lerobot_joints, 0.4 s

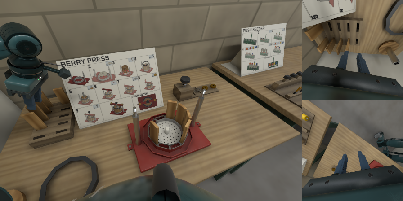R joints 125 67 -110 74 -80 106 -65, 455 -493 284, 0 0 -100, -95 31 0, 33. L joints 125 70 -120 113 87 -107 -40, 382 418 200, -9 39 -92, -98 -22 0, 27. Torso joints 359. Base. Head 5 43. Camera 112 7 492, 73 6 -68, 8 -100 0
{"right_j1.pos": 125.1, "right_j2.pos": 66.9, "right_j3.pos": -110.0, "right_j4.pos": 74.4, "right_j5.pos": -80.2, "right_j6.pos": 105.7, "right_j7.pos": -65.4, "right_grip.pos": 30, "left_j1.pos": 124.5, "left_j2.pos": 69.6, "left_j3.pos": -119.9, "left_j4.pos": 112.5, "left_j5.pos": 87.1, "left_j6.pos": -106.9, "left_j7.pos": -39.6, "left_grip.pos": 24, "t1.pos": 358.9, "forward.pos": 0.0, "left.pos": 0.0, "turn_left.pos": 0.0, "pan.pos": 4.6, "tilt.pos": 43.0}

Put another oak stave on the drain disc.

{"right_j1.pos": 125.0, "right_j2.pos": 66.9, "right_j3.pos": -110.0, "right_j4.pos": 74.3, "right_j5.pos": -80.2, "right_j6.pos": 105.7, "right_j7.pos": -65.5, "right_grip.pos": 30, "left_j1.pos": 118.0, "left_j2.pos": 75.0, "left_j3.pos": -122.0, "left_j4.pos": 102.1, "left_j5.pos": 80.4, "left_j6.pos": -101.6, "left_j7.pos": -41.6, "left_grip.pos": 24, "t1.pos": 358.9, "forward.pos": 0.0, "left.pos": 0.0, "turn_left.pos": 0.0, "pan.pos": 4.6, "tilt.pos": 43.0}
